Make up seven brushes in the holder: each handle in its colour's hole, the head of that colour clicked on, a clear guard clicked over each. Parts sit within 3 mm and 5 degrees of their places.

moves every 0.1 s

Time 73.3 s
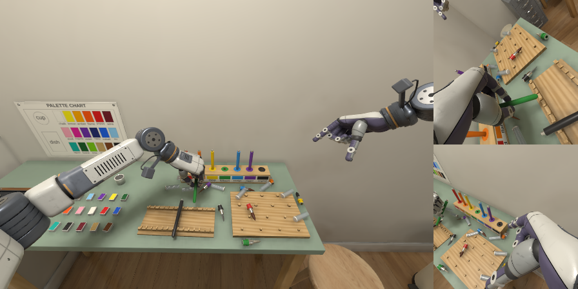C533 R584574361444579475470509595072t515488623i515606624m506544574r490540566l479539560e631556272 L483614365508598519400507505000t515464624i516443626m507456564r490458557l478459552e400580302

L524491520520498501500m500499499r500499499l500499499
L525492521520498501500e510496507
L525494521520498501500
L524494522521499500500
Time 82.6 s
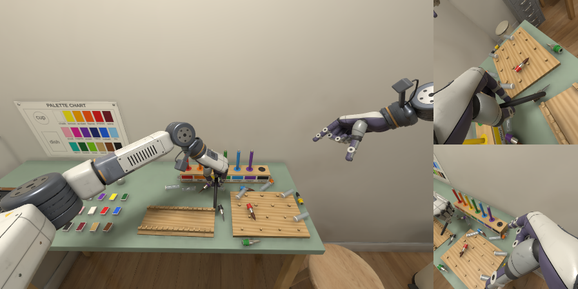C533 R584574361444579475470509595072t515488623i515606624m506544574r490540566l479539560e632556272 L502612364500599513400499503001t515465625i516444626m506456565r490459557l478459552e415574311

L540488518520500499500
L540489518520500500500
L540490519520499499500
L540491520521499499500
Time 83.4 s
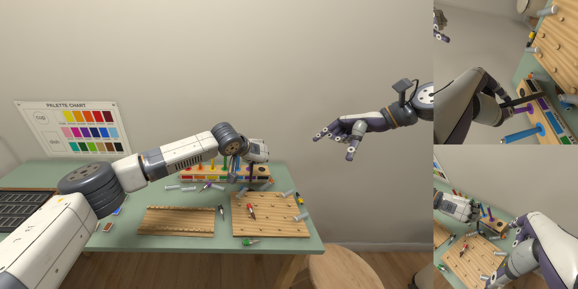C533 R584574361444579475470509595072t515488623i515606624m506544574r490540566l479539560e632556272 L535604383501576565400500502001t515465625i516443626m506455564r490458556l478458551e438571317

L534500524521500500500
L528502523520500500500
L517505520517499499500
L509507515514499499500
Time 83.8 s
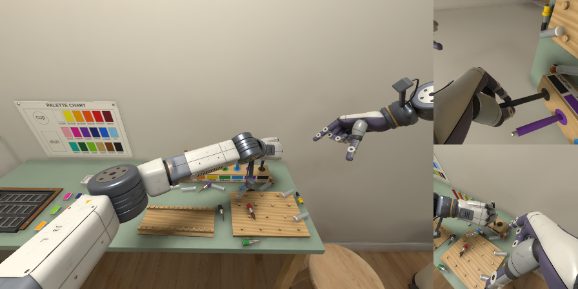C533 R584574361444579475470509595072t515488623i515606624m506544574r490540566l479539560e631556272 L547603392501556583400500502001t515465624i516443626m506455564r490458556l478458551e450574316

L503505509508500500500
hold
L499500501501500500500
hold
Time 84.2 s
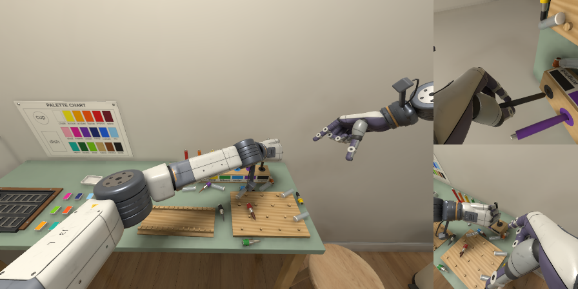C533 R584574361444579475470509595072t515488623i515606624m506544574r490540566l479539560e631556272 L548604395501550587400500502001t515465624i516443626m506455564r490458556l478458551e451576316

hold
hold
L499503501499500497500
L498505502497500495500
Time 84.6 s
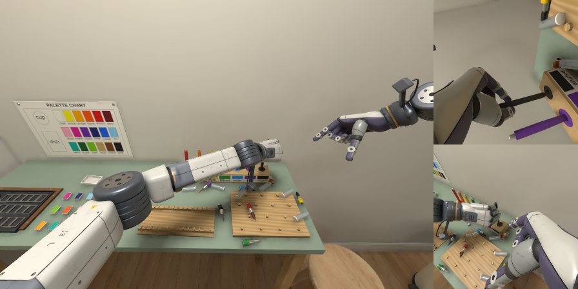C533 R584574361444579475470509595072t515488623i515606624m506544574r490540566l479539560e631556272 L548604395502550587400501502001t515465624i516443626m506455564r490458556l478458551e451577316

L498506502t502488496m500500499r500499500
L500505501
L501505500
L500504500
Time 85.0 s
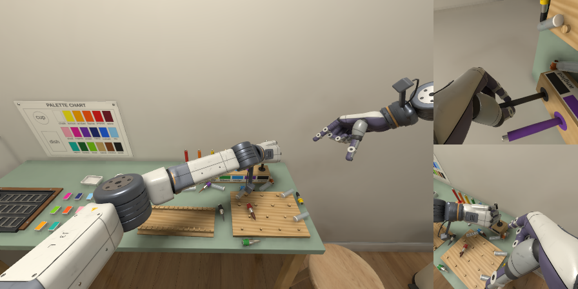C533 R584574361444579475470509595072t515488623i515606624m506544574r490540566l479539560e631556272 L547607395504552585400504502001t515465624i516443626m506455563r490457556l478458551e450579315

L499503500
hold
hold
hold
L501506500
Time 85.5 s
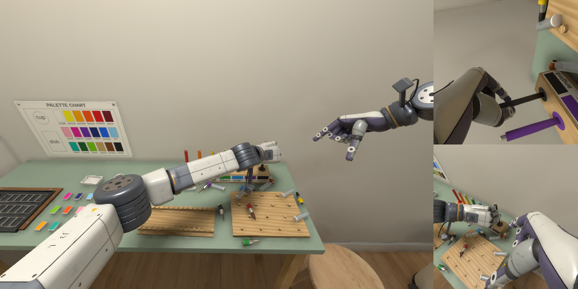C533 R584574361444579475470509595072t515488623i515606624m506544574r490540566l479539560e632556272 L547607395504552585400504502001t515465624i516443626m506455563r490457556l478458551e450579315

L501513500
L501519500
L500519500
L501517500
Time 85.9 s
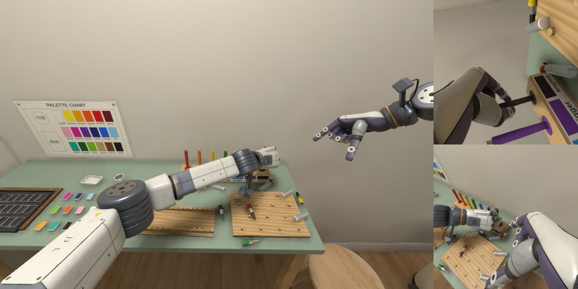C533 R584574361444579475470509595072t515488623i515606624m506544574r490540566l479539560e631556272 L547614395504552585400504502001t515465624i516443626m506455563r490457556l478458551e452583314

L501513500t501491497i501509497
L501507500t500497499i500503499
L500503499t500501500i500499500
Lt500503500i500497500
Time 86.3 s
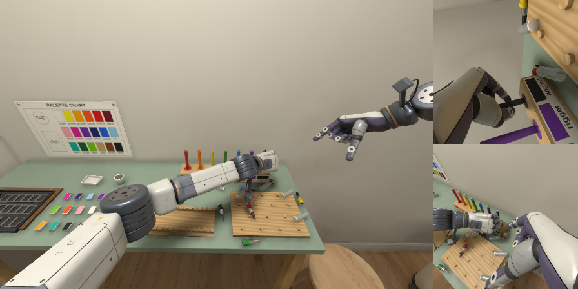C533 R584574361444579475470509595072t515488623i515606624m506544574r490540566l479539560e631556272 L548617395504552585400504502003t515466624i516442626m506455563r490457556l478458551e452585313

Lt500505500i499495500
Lt500508500i499490499m500502503r500500503l500501504
Lt500504500i499493499m500503505r500501504l500501503
Lm500501507r500502507l501502506
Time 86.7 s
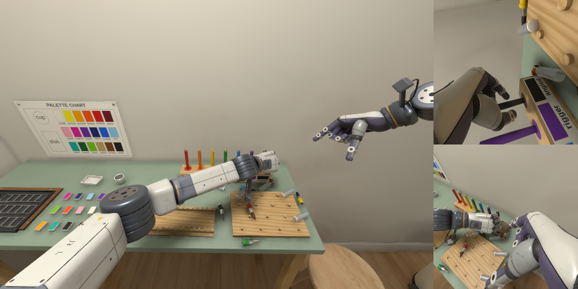C533 R584574361444579475470509595072t515488623i515606624m506544574r490540566l479539560e631556272 L548618395504552585400504501013t515473624i515434625m506457566r490458559l478459554e452585313

L500500499t500499500m500500504l501501503
L500499493497499500500i500501500m500500503r500499503l500500503
L499499485494497500500m500500502r500500502l500500502
L497498474491496499500m500500502r500500502
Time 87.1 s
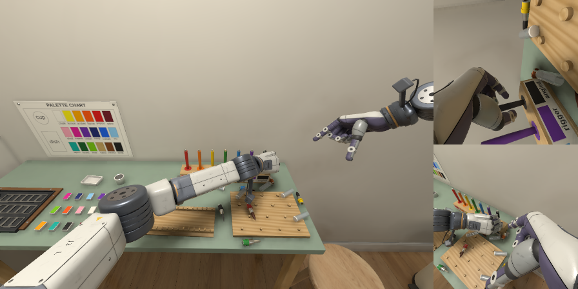C533 R584574361444579475470509595072t515488623i515606624m506544574r490540566l479539560e631556272 L547617392502555583400504500012t515472624i515433625m507458570r490459564l478460558e451585313

L495498466489495499500m500500502r500501502
L491496460489494500500m500500502l501500501
L488497457489494500500e481503499
L484498457488494500500m500499501e479503498
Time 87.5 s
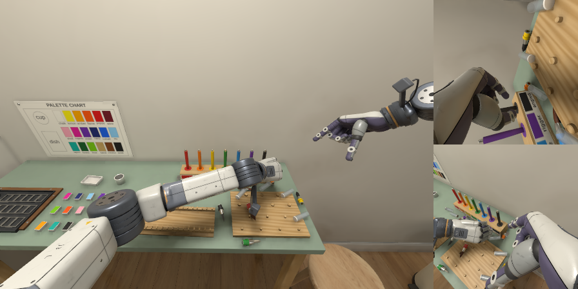C533 R584574361444579475470509595072t515488623i515606624m506544574r490540566l479539560e631556272 L545617378497566575400505492012t515472624i515434625m507458572r490460566l479461559e444588312

L481498458488494500500m500499501e479505497
L478500459488494500500e479507496
L477504460488494500500m499499501e479508495
L479510466488494499500e483509494
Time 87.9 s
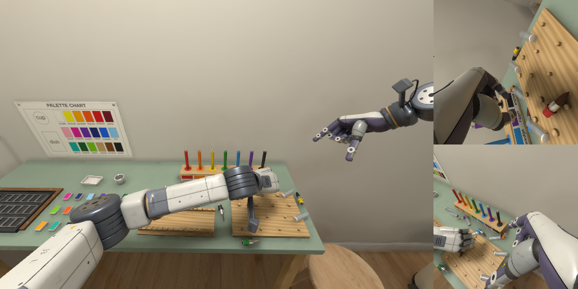C533 R584574361444579475470509595072t515488623i515606624m506544574r490540566l479539560e632556272 L535617359492578562402503482012t515472624i515434625m506457573r490460566l479461559e435591311

L483515473488494499500
L489517485488495500500
L495515493489495500500
L498510498493496500500
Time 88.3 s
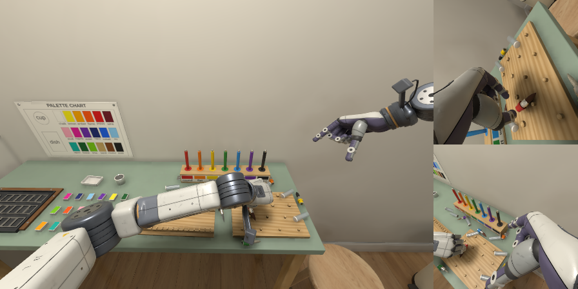C533 R584574361444579475470509595072t515488623i515606624m506544574r490540566l479539560e632556272 L530624351488587547403501474012t515472624i515434625m506457574r490460566l479461559e432594309

hold
hold
hold
L500505501
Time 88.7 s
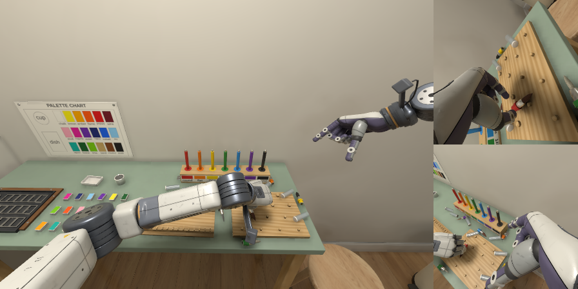C533 R584574361444579475470509595072t515488623i515606624m506544574r490540566l479539560e632556272 L530625350488588545404500473012t515472624i515434625m506457574r490460566l479461559e432595309

L501512502
L500516501499501500500
L500515500
L500512500
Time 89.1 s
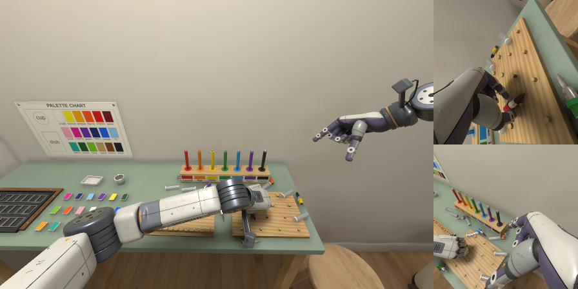C533 R584574361444579475470509595072t515488623i515606624m506544574r490540566l479539560e632556272 L530631350488589544403500474012t515472624i515434625m506457574r490460566l479461559e432597307

L500509500t500495500i500504500
L500505500
L500503500t500495500i500504500
L500503501t500494499i500505500
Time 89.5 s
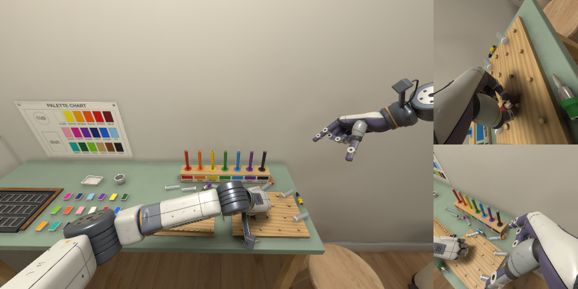C533 R584574361444579475470509595072t515488623i515606624m506544574r490540566l479539560e632556272 L530633350488589545403500474008t514470625i515437625m506457574r490460566l479461559e432598307

Lt501493499
Li501505500
Lt500501500i500503500
Lt501496499i501506498
